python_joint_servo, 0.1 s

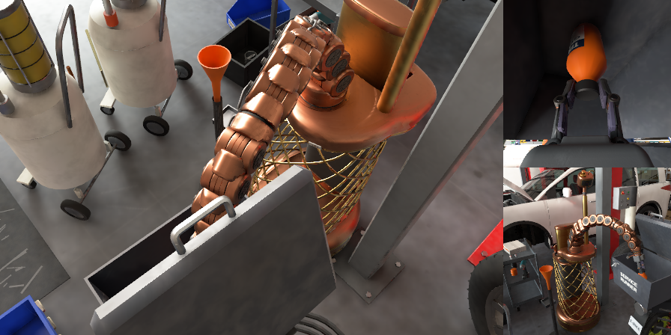R joints 3 17 -17 13 23 16 -2, 742 234 997, 37 13 -92, -32 95 0, 39. Torso joints 635. Camera 901 564 2035, -37 -39 -84, -74 67 2
arm.servo_j([0.057, 0.289, -0.295, 0.235, 0.405, 0.288, -0.041])
arm.gripper.move(0.039)
torso.move(0.635)

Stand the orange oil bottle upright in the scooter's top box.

arm.gripper.move(0.065)
